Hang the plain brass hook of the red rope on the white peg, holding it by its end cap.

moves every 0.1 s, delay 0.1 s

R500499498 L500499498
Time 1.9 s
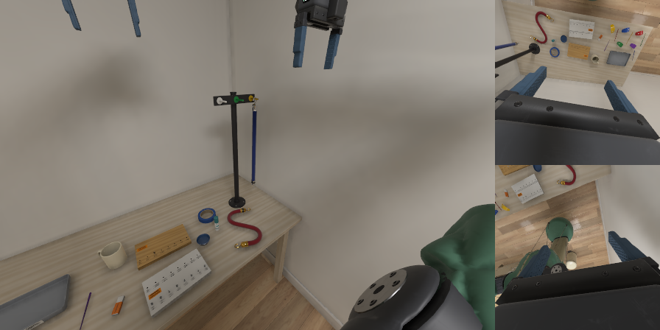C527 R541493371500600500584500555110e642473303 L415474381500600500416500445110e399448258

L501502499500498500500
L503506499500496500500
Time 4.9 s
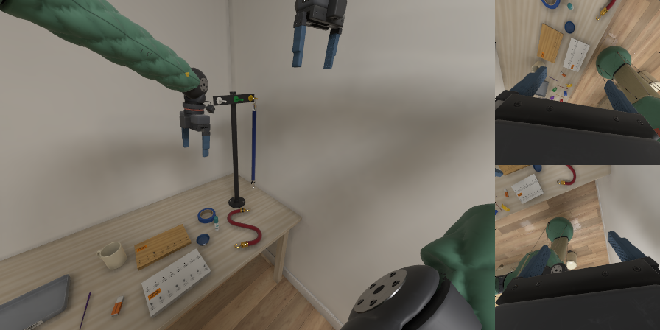C527 R541493371500600500584500555110e642472303 L454559390490599493577503436110e411461282

L514531502502481502500e501524526
L514529502502481501460e502523524
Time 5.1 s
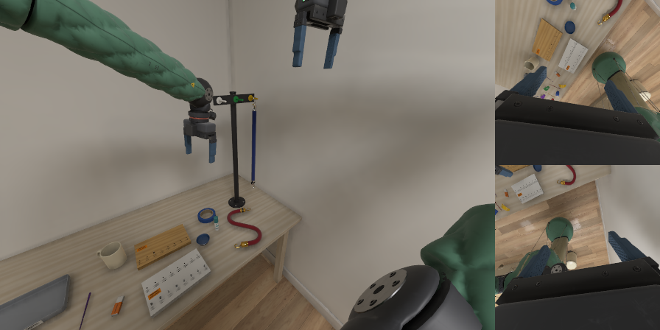C527 R541493371500600500584500555110e642472303 L457566391490599493585505447110e411464286

L513529502502480501460e498526524
L513530502502480501460e499528525
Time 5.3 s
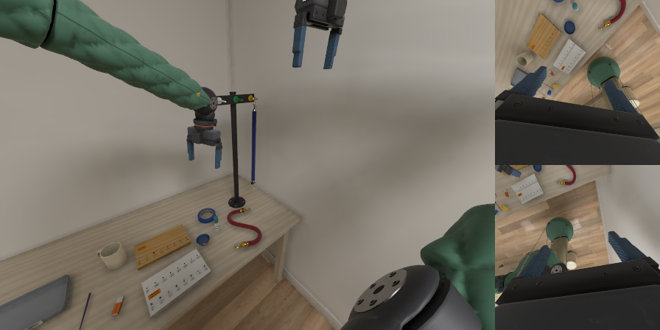C527 R541493371500600500584500555110e642472302 L460574392490599493593507463106e410470291

L513530501502481501460e500528524
L514531501503480501481e502528524
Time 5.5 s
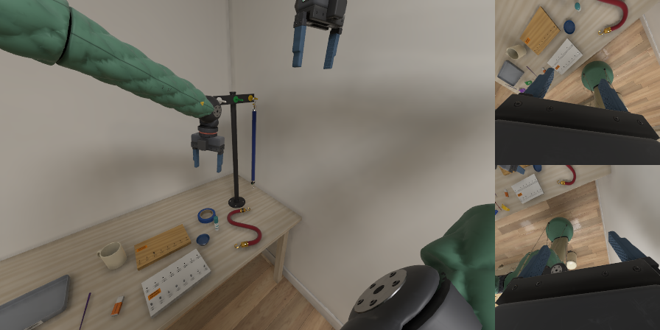C527 R541493371500600500584500555110e642472302 L462579393490599493596508473074e410472293

L514529502503481501500e501528523
L514530502503481501500e502529524
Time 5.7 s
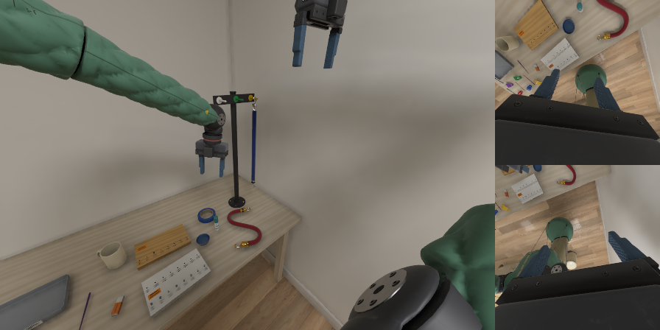C527 R541493371500600500584500555110e642472302 L465585393490599493599509487065e410476296

L513531502502480501500e501531524
L513531502502480500500e502531523
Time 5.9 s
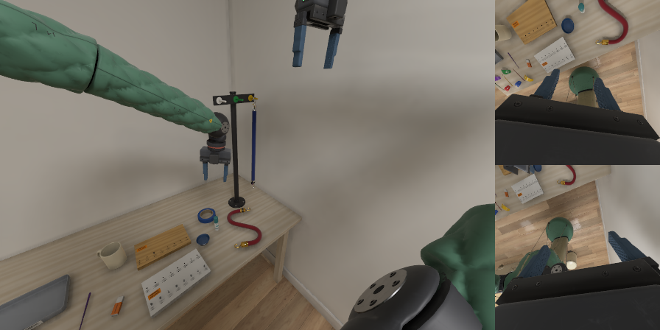C527 R541493371500600500584500555110e642472302 L468592394490599494600510501065e410481300

L513531502503481500500e502532522
L513530501503481501500e502533521
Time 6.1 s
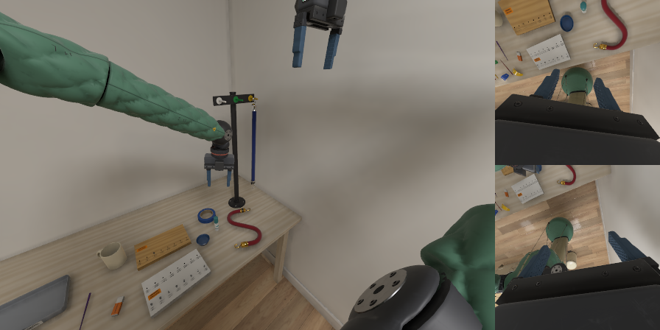C527 R541494371500600500584500555110e642472302 L471599395491599493598510516065e410486304

L513529501502480501500e502534521
L513530502502480500500e502535520
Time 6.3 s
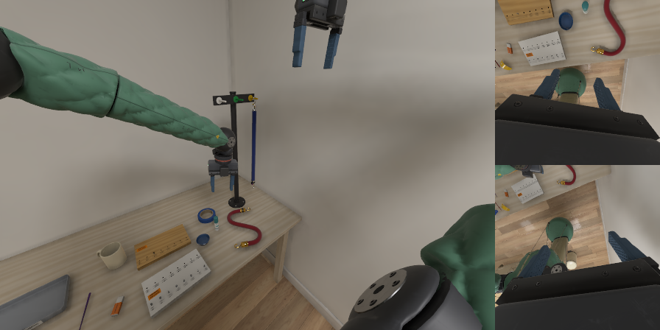C527 R541493371500600500584500555110e642472302 L474605395491599494595510529065e409491307

L513531502503481500500e502536520
L513532501503481500500e502537519
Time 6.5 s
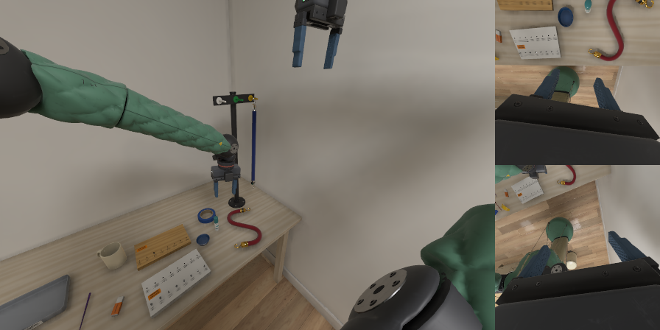C527 R541493371500600500584500555110e642472302 L476612396492599494590510543065e409497310

L513531501503480500500e502537518
L512531502502480500500e502539517
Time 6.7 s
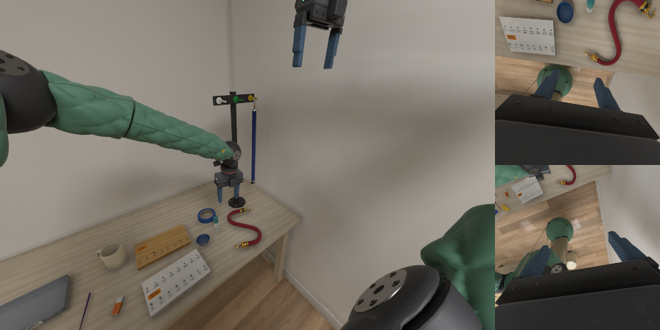C527 R541493371500600500584500555110e642472302 L479619396492600495583509555065e409503313

L511530502502481500500e502540517
L511531502502480500500e502541516
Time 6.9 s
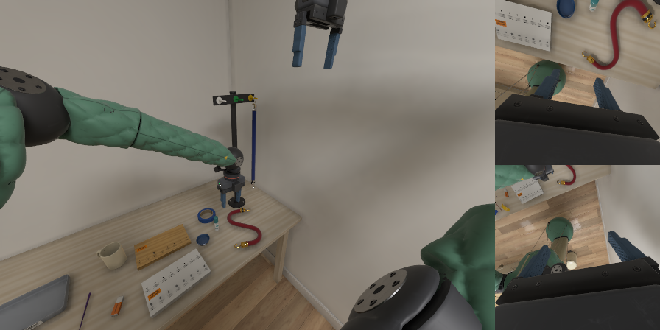C527 R541493371500600500584500555110e641472302 L482627397493600495572508569065e409513317

L512531501503480500500e502542515
L512532501503480499500e502543514
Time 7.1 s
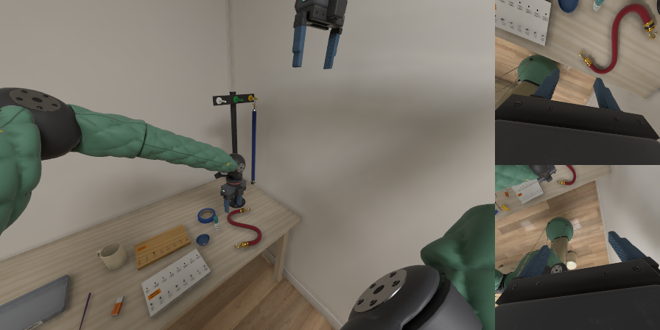C527 R541494371500600500584500555110e642472302 L484632398494600495564507577065e409516318

L511531501502481499500e501544512
L510531502502481499500e503545512
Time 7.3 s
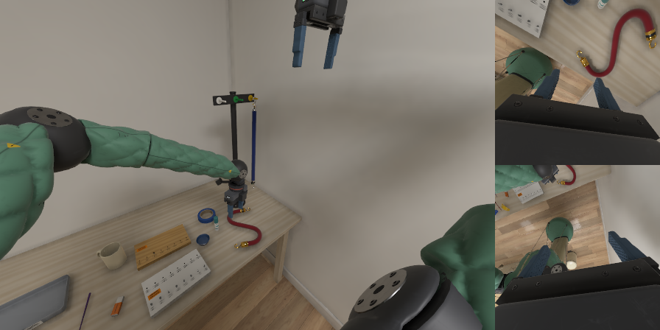C527 R541494371500600500584500555110e642472302 L487639398495600496552506585065e408524321

L511532502502480500500e509540511
L510531501502480499500e506540509
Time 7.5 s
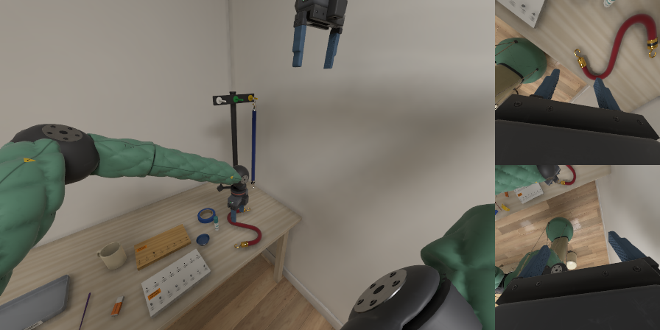C527 R541493371500600500584500555110e642472302 L489647399496600497537504593065e409534323

L510532501502480499500e506541508
L508532501502481499500e506541507
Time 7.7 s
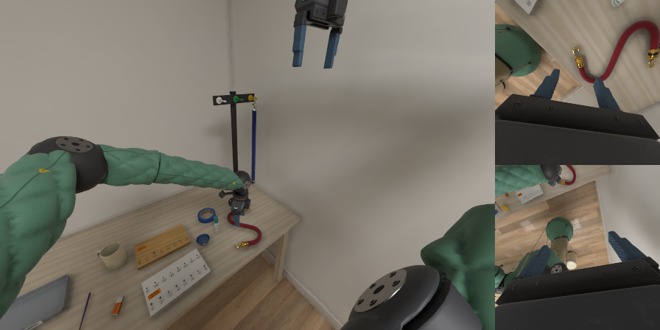C527 R541493371500600500584500555110e641472302 L491652399497600497526504596065e409538324

L509532501502481499500e504545505
L508533500502480499500e506544505
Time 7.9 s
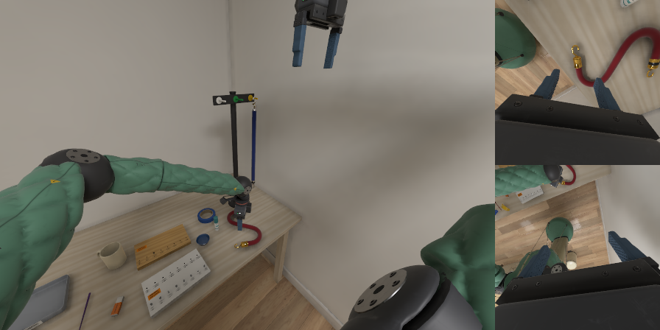C527 R541493371500600500584500555110e641472302 L493659400498600498513502599065e409545325

L506531500502481499500
L505530500502482499500
